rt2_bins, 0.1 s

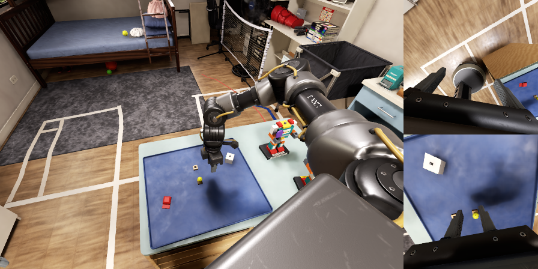R 479 -340 110, 0 0 -100, -95 30 0, 36. L 399 320 299, 0 -1 -100, 48 -88 1, 110. Base. Camera 117 -45 779, 58 -39 -72, -56 -83 0

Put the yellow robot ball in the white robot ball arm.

0 130 139 120 128 128 128 172 128 128 128 128 128 128 0 128 128 128
